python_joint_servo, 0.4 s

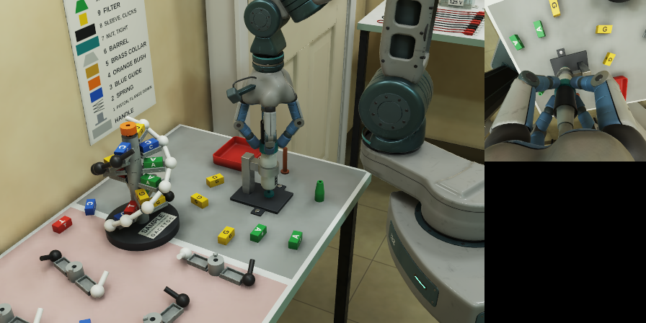R joints 64 -29 -10 135 0 55 64, 335 -287 148, 0 0 -100, -16 -99 0, 32, tips 0 -25 157, 25 0 157, 0 26 157, -26 0 157. Torso joints 550. Base. Camera 563 723 727, -14 -84 -52, -98 19 -3
arm.servo_j([1.112, -0.501, -0.177, 2.365, -0.006, 0.953, 1.123])
arm.gripper.move(0.032)
arm.move_thumb(0.000, -0.025, 0.157)
arm.move_index(0.025, 0.000, 0.157)
arm.move_middle(0.000, 0.026, 0.157)
arm.move_ring(-0.026, 0.000, 0.157)
torso.move(0.550)
base.move(0.000, 0.000, 0.000)

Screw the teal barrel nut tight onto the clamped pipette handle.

arm.servo_j([0.982, -0.288, -0.214, 2.396, -0.004, 0.957, 1.908])
arm.gripper.move(0.018)
arm.move_thumb(0.000, -0.012, 0.151)
arm.move_index(0.005, 0.000, 0.147)
arm.move_middle(0.000, 0.003, 0.146)
arm.move_ring(-0.005, 0.000, 0.146)
